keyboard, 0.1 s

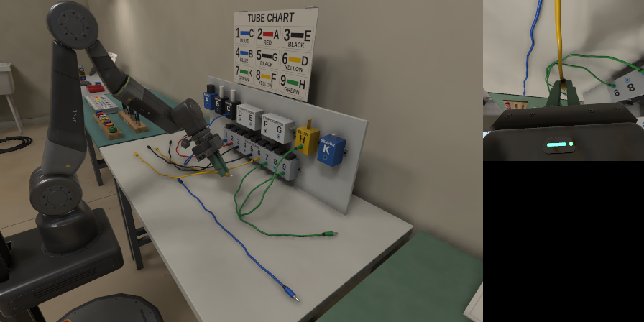R -54 433 782, 52 82 -24, 41 0 91, 11. Base. Camera 1422, 1 45 89, 100 -1 0

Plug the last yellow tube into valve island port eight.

> d14 r6 w11 q4 x11
